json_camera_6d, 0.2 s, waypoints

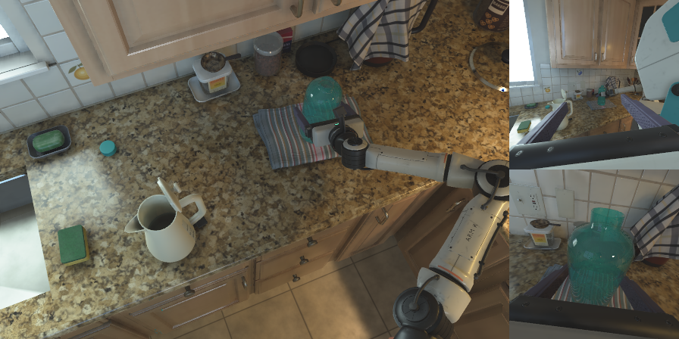R 181 -176 1236, -21 -53 82, 97 -21 11, 115. L -2 401 603, 10 -84 53, 98 -1 -20, 128. Camera 1149, 1 -44 -90
{"right": {"position": [0.181, -0.176, 1.236], "rotation": [-0.115, -0.818, -0.563, 0.970, -0.215, 0.115], "gripper": 0.115}, "left": {"position": [-0.002, 0.401, 0.603], "rotation": [-0.175, -0.536, -0.826, 0.979, -0.008, -0.202], "gripper": 0.128}}

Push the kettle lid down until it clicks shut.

{"right": {"position": [0.181, -0.176, 1.235], "rotation": [-0.114, -0.822, -0.558, 0.971, -0.212, 0.114], "gripper": 0.115}, "left": {"position": [-0.002, 0.401, 0.603], "rotation": [-0.175, -0.536, -0.826, 0.979, -0.008, -0.202], "gripper": 0.128}}
